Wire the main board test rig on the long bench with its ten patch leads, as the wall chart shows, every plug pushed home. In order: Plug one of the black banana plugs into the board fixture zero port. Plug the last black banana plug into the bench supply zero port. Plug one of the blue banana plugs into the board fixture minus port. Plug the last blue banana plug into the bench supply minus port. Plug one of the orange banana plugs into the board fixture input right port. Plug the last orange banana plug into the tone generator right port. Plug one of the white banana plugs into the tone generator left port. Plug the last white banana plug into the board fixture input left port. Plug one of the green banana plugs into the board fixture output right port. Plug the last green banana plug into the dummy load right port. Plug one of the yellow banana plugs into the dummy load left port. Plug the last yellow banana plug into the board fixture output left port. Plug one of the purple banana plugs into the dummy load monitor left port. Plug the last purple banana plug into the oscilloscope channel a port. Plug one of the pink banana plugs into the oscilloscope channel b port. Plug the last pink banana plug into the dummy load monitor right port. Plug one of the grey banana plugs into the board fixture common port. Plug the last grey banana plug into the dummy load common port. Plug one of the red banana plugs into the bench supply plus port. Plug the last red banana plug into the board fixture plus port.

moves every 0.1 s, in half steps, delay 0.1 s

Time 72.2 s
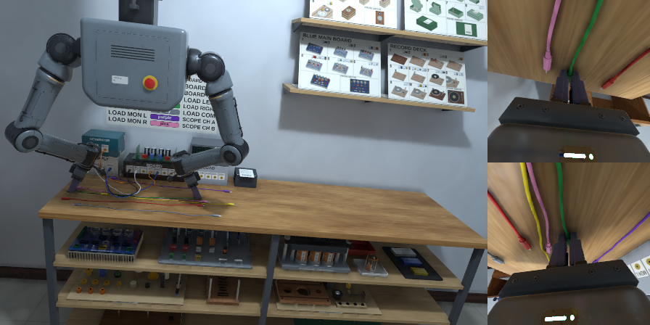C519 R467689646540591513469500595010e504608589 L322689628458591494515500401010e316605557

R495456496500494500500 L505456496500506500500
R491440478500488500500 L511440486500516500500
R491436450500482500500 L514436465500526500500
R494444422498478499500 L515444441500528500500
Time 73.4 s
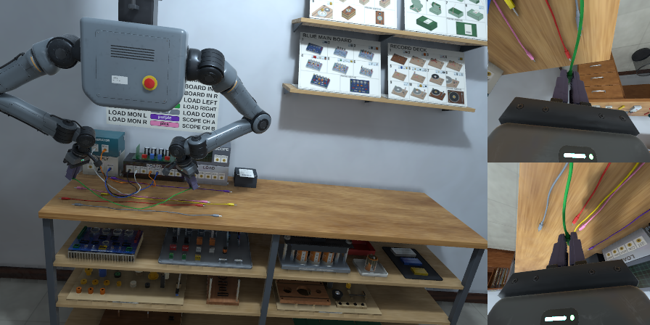C519 R465661612530590530430500572010e525581624 L336661604461591517459500409010e278572570

R511500559499476502500e543480467 L583502569500530500500
R510502566500476500500 L582504573500530500500
R507504566500476500500 L581502575500530500500
R507502563502478501500 L575502570500528500500
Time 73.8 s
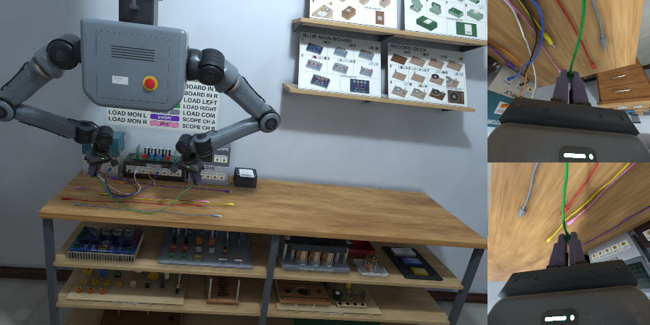C519 R467661625525591534418501558010e534577617 L354661618466591525439499421010e287585578

R508502559502480501500 L570502564501526498500
R505500556502482501500 L565500560501522498500
R503502548502482501500 L557500554500520500500
R506502548502484501500 L553500549502520501500
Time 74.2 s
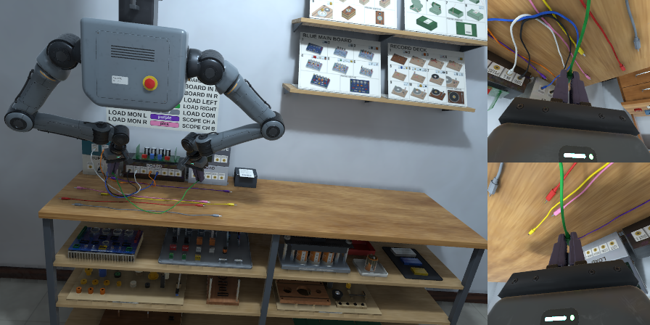C519 R469662637519591537411500545010e539581601 L369662632472591531425500433010e299595584

R506502548500484500500 L553502549503520500500
R505504549500484500500 L557504551501520498500
R508506552502484501500e468530427 L560506553498522499500
R512510557503482500500e461530442 L568510560500524500500
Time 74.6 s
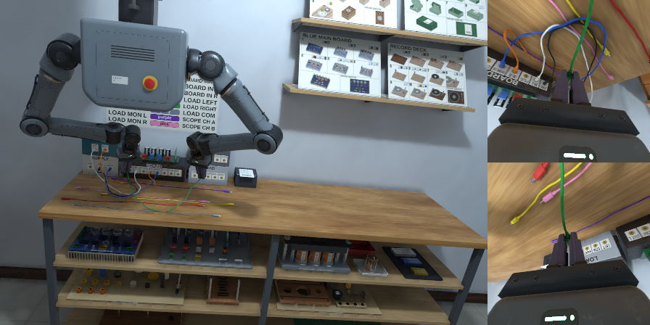C519 R470662648514591539406500534010e535589578 L381662643477591535416500446010e309600590

R514514564501478498500e448538453 L577516567501528498500
R508522564500478500500e446540471 L579520571501530498500
R508526564499478502500e456534499 L579526568500530500500
R510528563499476502500e467528517 L580528569500530500500
